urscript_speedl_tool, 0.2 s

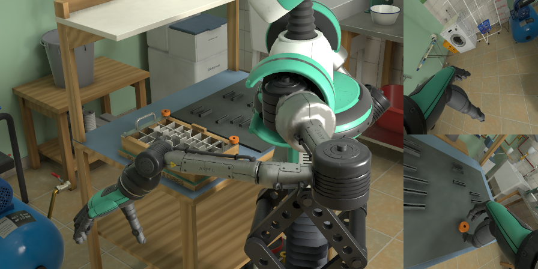R 294 976 2039, 0 100 0, -24 0 97, 36, tips 15 22 124, 24 72 125, 6 72 125, -10 40 66, -22 39 60. L -200 764 1030, 0 100 0, 98 0 -22, 96, tips 15 12 123, 21 -106 124, 4 -106 125, -13 -107 122, -28 -104 102. Base. Camera 1833, -1 47 88, 100 3 0

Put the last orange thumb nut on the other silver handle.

speedl(in_tool([0.001, 0.010, 0.037, 0.00, 0.00, -0.05]), a=5) # right
rq_move(162) # right
set_thumb([0.000, 0.000, 0.000]) # right
set_index([0.000, 0.000, 0.000]) # right
set_middle([0.000, 0.000, 0.000]) # right
set_ring([0.000, 0.000, 0.000]) # right
set_little([0.000, 0.000, 0.000]) # right
speedl(in_tool([0.000, 0.000, 0.000, 0.00, 0.00, 0.00]), a=5) # left
rq_move(0) # left
set_thumb([0.000, 0.000, 0.000]) # left
set_index([0.000, 0.000, 0.000]) # left
set_middle([0.000, 0.000, 0.000]) # left
set_ring([0.000, 0.000, 0.000]) # left
set_little([0.000, 0.000, 0.000]) # left
set_base([0.000, 0.000, 0.00])
